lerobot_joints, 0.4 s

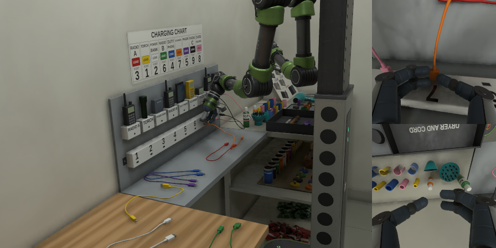R joints 44 -12 126 -20 -77 -131, 337 -489 218, 23 1 -97, 0 100 1, 21, tips 0 -19 129, 12 19 131, -12 19 131. L joints -41 12 80 -38 -98 -52, 502 -36 101, 30 -13 -94, 12 99 -9, 9, tips 0 13 127, 12 -15 131, -12 -13 130. Torso joints 816. Base. Camera -357 1669 646, 48 -83 -27, -87 -48 -6
{"right_j1.pos": 44.0, "right_j2.pos": -12.4, "right_j3.pos": 126.0, "right_j4.pos": -20.3, "right_j5.pos": -77.2, "right_j6.pos": -131.2, "right_grip.pos": 16, "right_thumb_x.pos": 0.0, "right_thumb_y.pos": -19.3, "right_thumb_z.pos": 129.1, "right_index_x.pos": 11.5, "right_index_y.pos": 18.6, "right_index_z.pos": 130.6, "right_middle_x.pos": -11.5, "right_middle_y.pos": 18.5, "right_middle_z.pos": 130.9, "left_j1.pos": -40.9, "left_j2.pos": 11.6, "left_j3.pos": 79.8, "left_j4.pos": -38.0, "left_j5.pos": -98.0, "left_j6.pos": -51.7, "left_grip.pos": 7, "left_thumb_x.pos": 0.0, "left_thumb_y.pos": 12.6, "left_thumb_z.pos": 126.6, "left_index_x.pos": 11.5, "left_index_y.pos": -15.0, "left_index_z.pos": 130.6, "left_middle_x.pos": -11.5, "left_middle_y.pos": -12.6, "left_middle_z.pos": 130.5, "t1.pos": 816.2, "forward.pos": 0.0, "left.pos": 0.0, "turn_left.pos": 0.0}

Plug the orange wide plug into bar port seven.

{"right_j1.pos": 43.9, "right_j2.pos": -12.3, "right_j3.pos": 126.0, "right_j4.pos": -20.3, "right_j5.pos": -77.3, "right_j6.pos": -131.2, "right_grip.pos": 17, "right_thumb_x.pos": 0.0, "right_thumb_y.pos": -19.0, "right_thumb_z.pos": 129.3, "right_index_x.pos": 11.5, "right_index_y.pos": 18.8, "right_index_z.pos": 130.5, "right_middle_x.pos": -11.5, "right_middle_y.pos": 18.5, "right_middle_z.pos": 130.8, "left_j1.pos": -41.0, "left_j2.pos": 11.4, "left_j3.pos": 79.8, "left_j4.pos": -37.9, "left_j5.pos": -97.9, "left_j6.pos": -51.6, "left_grip.pos": 13, "left_thumb_x.pos": 0.0, "left_thumb_y.pos": 16.5, "left_thumb_z.pos": 126.3, "left_index_x.pos": 11.5, "left_index_y.pos": -17.4, "left_index_z.pos": 130.3, "left_middle_x.pos": -11.5, "left_middle_y.pos": -16.6, "left_middle_z.pos": 130.5, "t1.pos": 816.1, "forward.pos": 0.2, "left.pos": 0.0, "turn_left.pos": 0.0}
